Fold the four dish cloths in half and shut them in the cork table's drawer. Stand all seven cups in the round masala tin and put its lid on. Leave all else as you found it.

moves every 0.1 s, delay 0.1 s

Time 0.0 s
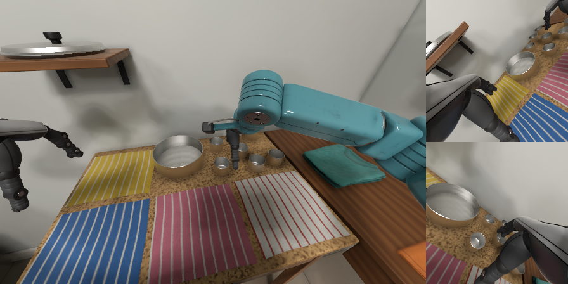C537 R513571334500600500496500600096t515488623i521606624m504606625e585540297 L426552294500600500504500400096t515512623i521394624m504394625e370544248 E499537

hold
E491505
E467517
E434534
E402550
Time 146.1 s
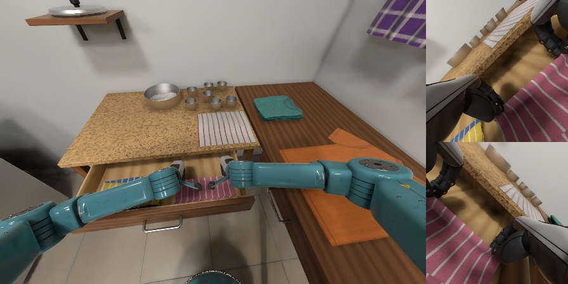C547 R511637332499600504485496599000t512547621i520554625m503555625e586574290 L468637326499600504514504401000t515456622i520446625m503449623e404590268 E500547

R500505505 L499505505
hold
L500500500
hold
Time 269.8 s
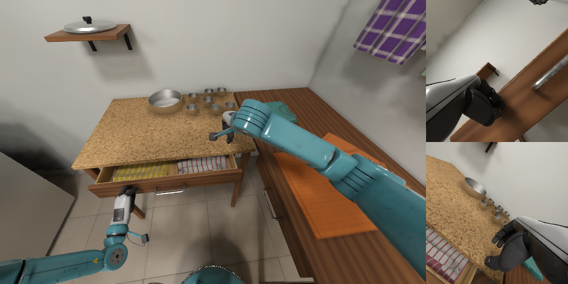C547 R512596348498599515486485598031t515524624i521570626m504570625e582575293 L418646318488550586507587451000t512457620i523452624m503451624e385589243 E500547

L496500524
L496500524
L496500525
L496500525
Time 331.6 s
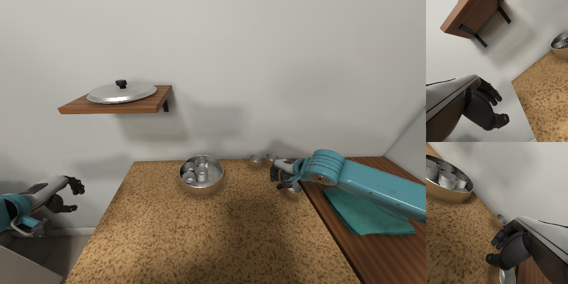C535 R561613344499600504485496599021t515529624i521564625m504565626e621565270 L398598314494595530519530406031t515476624i521430626m504430625e365539218 E497535

R532503496500507499500
R526506496500505500500
R521509497
R516512498
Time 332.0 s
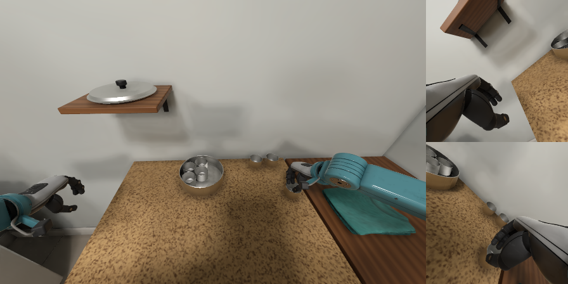C535 R575615342500600503495497600021t515529624i521564625m504565626e627561263 L398598314494595530519530406031t515476624i521430626m504430625e365539218 E497535

R512513499
R506509499
hold
hold
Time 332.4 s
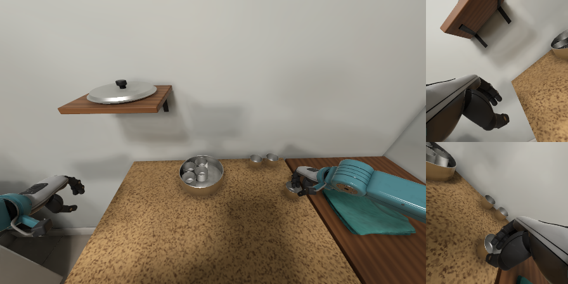C535 R580619341500600503495497600021t515529624i521564625m504565626e628561260 L398598314494595530519530406031t515476624i521430626m504430625e365539218 E497535

hold
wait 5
R501506500
R501512500
R502516500
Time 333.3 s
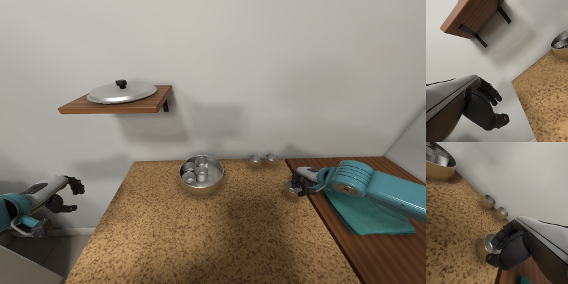C535 R580620342500600503495497600021t515529624i521564625m504565626e628561260 L398598314494595530519530406031t515476624i521430626m504430625e365539218 E497535

R501515500501500500500
R500509500
hold
hold
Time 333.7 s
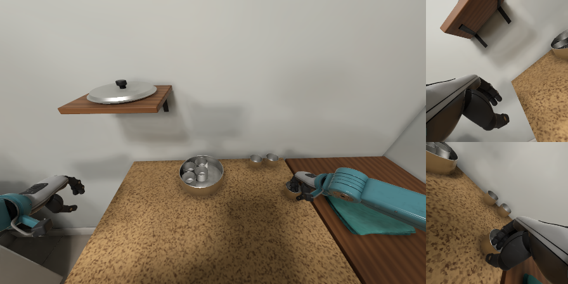C535 R581626341500600504495496600021t515529624i521564625m504565626e628563260 L398598314494595530519530406031t515476624i521430626m504430625e365539218 E497535

Rt500503500i500497500m500496500
Rt500505500i500495500m500494500
Ri500495500
Rt500504500i500495500m500494500
Rt500504500i500495500m500494500
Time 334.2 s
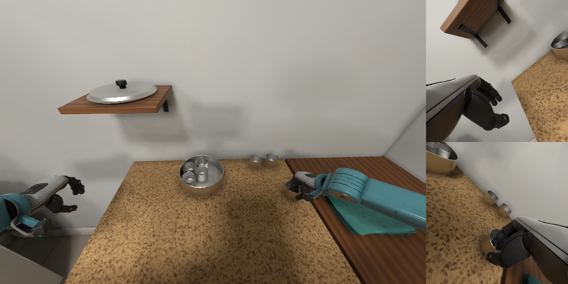C535 R581626341500600504495496600012t515533624i521560625m504560626e628563260 L398598314494595530519530406031t515476624i521430626m504430625e365539218 E497535

Rt500504500i500495500m500494500
Rt500504500i500494500m500494499
Rt500504500i500494500
Rt500502499i500498499m500499499
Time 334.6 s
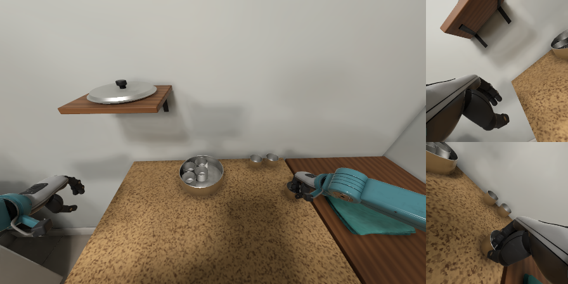C535 R581626342500600504495496600003t516536625i521555626m504554626e628563260 L398598314494595530519530406031t515476624i521430626m504430625e365539218 E497535

Rt500508497i499496497m501498499
Rt501513495i499492496m501497498
Rt501512496i500494496
Rt501508498i500495498
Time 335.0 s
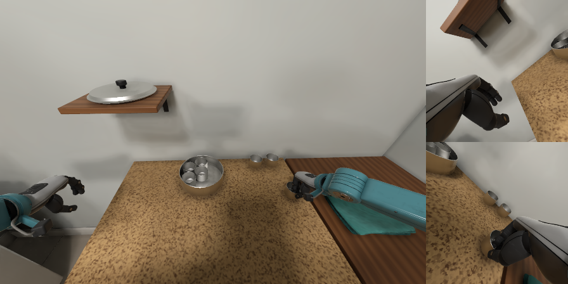C535 R581626342500600504495496600001t515537624i521553626m504553625e628563260 L398598314494595530519530406031t515476624i521430626m504430625e365539218 E497535

Ri500495498
hold
hold
hold
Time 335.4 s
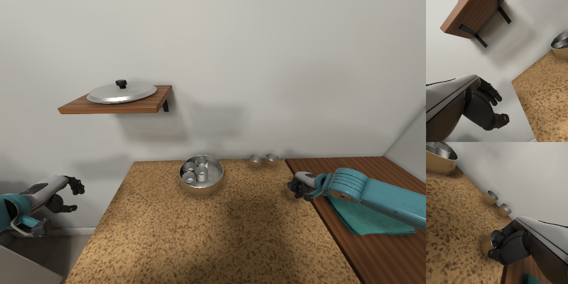C535 R581626341500600504495496600000t516538624i521554625m505553625e628563260 L398598314494595530519530406031t515476624i521430626m504430625e365539218 E497535

hold
R500493500
R500486500
R500481501
R499481501
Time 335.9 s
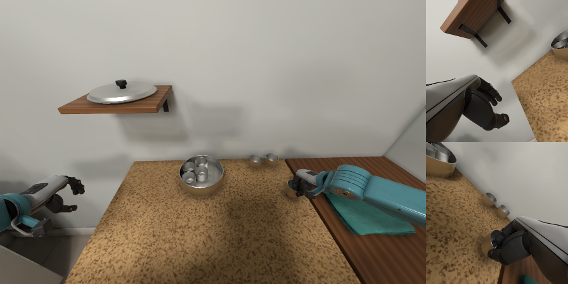C535 R581622342500600504495496600000t516538624i521554625m505553625e628562259 L398598314494595530519530406031t515476624i521430626m504430625e365539218 E497535

R497481501
R495481501e500492504
R491481503
R488484505m500498499
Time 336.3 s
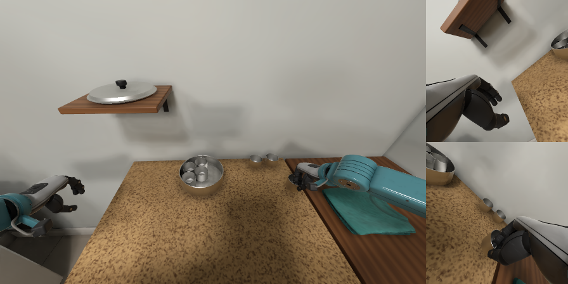C535 R579614342500600504495496600000t516538624i521554625m505553625e628560260 L398598314494595530519530406031t515476624i521430626m504430625e365539218 E497535

R481489507500498500500
R475493509500496499500
R470497511500495499500
R468499512501495500500
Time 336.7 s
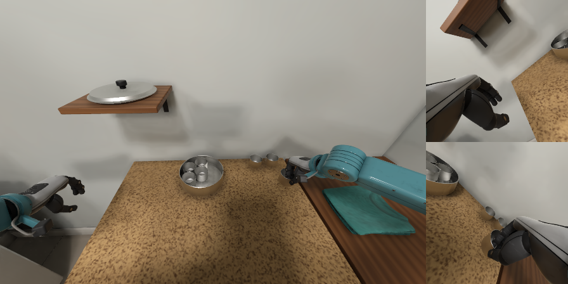C535 R568610346500600504490496599001t516538624i521554625m505553625e623562268 L398598314494595530519530406031t515476624i521430626m504430625e365539218 E497535

R467499512501495500500
R466499512500495500500
R466500513500495500500
R466500513501496500500
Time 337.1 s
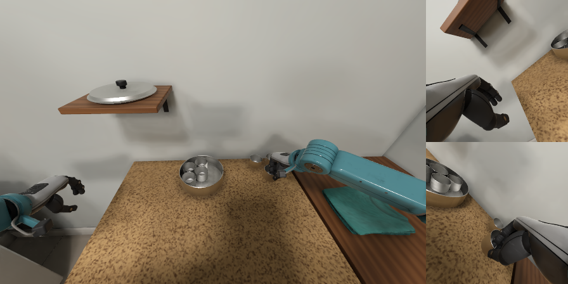C535 R556609350500600504484496599001t516538624i521554625m505553625e617566275 L398598314494595530519530406031t515476624i521430626m504430625e365539218 E497535

R467500512501496500500e478504522
R466499512501495500500
R467499512501495500500
R467499512501495500500
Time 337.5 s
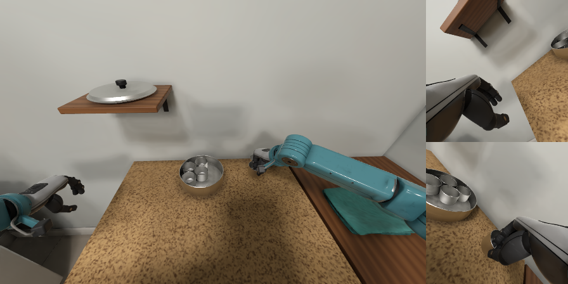C535 R541609355500600505477495597001t516538624i521554625m505553625e607568284 L398598314494595530519530406031t515476624i521430626m504430625e365539218 E497535

R467500512500495500500
R466500513500495500500
R466500513501496500500
R466499512501496500500
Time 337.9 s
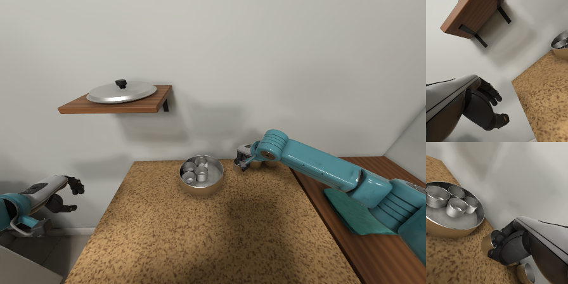C535 R525609361500600506470495595001t516538624i521554625m505553625e593569293 L398598314494595530519530406031t515476624i521430626m504430625e365539218 E497535

R467499512501495500500
R467499512501495500500e472495513
R469500511501495500500
R472501510500496500500t501508497i499494497
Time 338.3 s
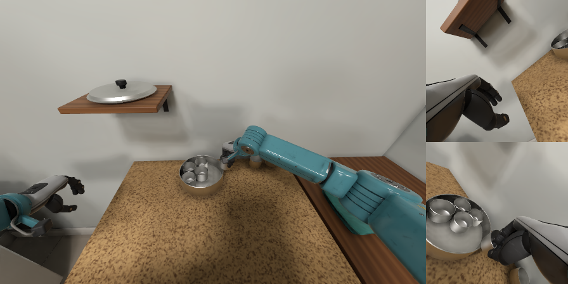C535 R513609365500600506464494593001t516538624i521554625m505553625e584569298 L398598314494595530519530406031t515476624i521430626m504430625e365539218 E497535

R477502508500497500500
R481503507
R485504505i500494498
R489504504
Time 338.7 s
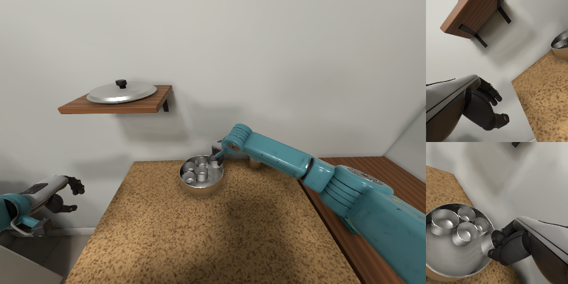C535 R503610369500600506461494592000t516538624i521554625m505553625e573568300 L398598314494595530519530406031t515476624i521430626m504430625e365539218 E497535

R494502502
hold
R500500500
hold
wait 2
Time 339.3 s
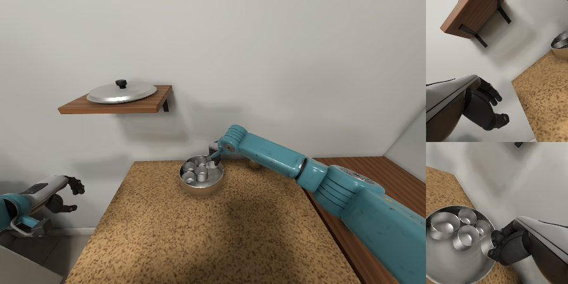C535 R501611369500600506461494592000t516538624i521554625m505553625e570568301 L398598314494595530519530406031t515476624i521430626m504430625e365539218 E497535

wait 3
R500503500501500500500
R500506500502500500500
R500507500
R500507500
R500507500
